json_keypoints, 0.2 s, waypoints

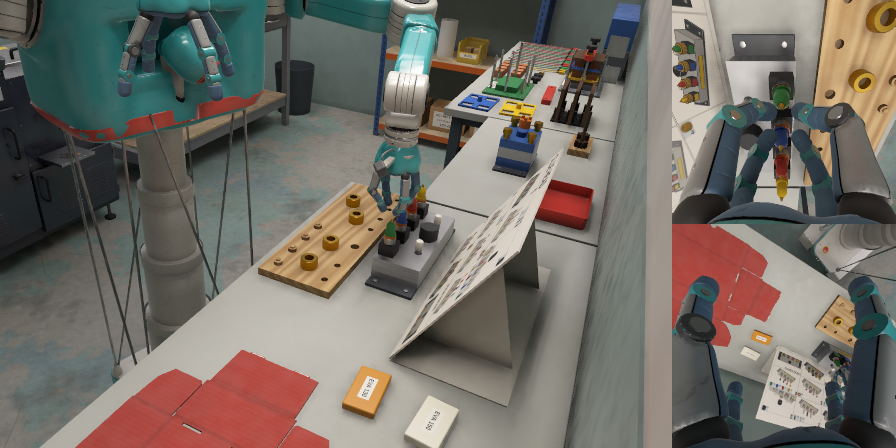R 417 -199 1242, 0 0 -100, 0 100 0, 126, tips 0 -73 123, 72 0 123, 0 72 123, -72 0 123. L 487 189 954, 0 0 -100, -48 -88 0, 23, tips 0 18 123, 18 0 124, 0 -18 123, -19 0 123. Base. Camera 1009 -571 1434, -57 65 -50, 73 68 6
{"right": {"points": [416.9, -199.3, 1361.6, 416.6, -272.3, 1241.5, 416.6, -126.2, 1241.6], "thumb": [0.0, -72.5, 123.2], "index": [72.4, 0.0, 123.3], "middle": [0.0, 72.4, 123.3], "ring": [-72.4, 0.0, 123.3]}, "left": {"points": [487.0, 189.4, 1074.4, 476.9, 170.1, 954.5, 497.9, 208.1, 954.4], "thumb": [0.0, 18.3, 123.4], "index": [17.6, 0.0, 123.6], "middle": [0.0, -18.5, 123.4], "ring": [-19.0, 0.0, 123.1]}, "base": [0.0, 0.0, 0.000]}

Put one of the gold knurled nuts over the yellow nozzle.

{"right": {"points": [416.4, -199.1, 1361.7, 416.3, -272.1, 1241.6, 416.3, -126.0, 1241.7]}, "left": {"points": [460.9, 207.2, 1101.5, 445.3, 178.3, 981.6, 476.7, 235.4, 981.4], "thumb": [0.0, 29.4, 123.4], "index": [29.0, 0.0, 123.6], "middle": [0.0, -29.2, 123.5], "ring": [-29.7, 0.0, 123.1]}, "base": [-0.1, 0.0, 0.000]}
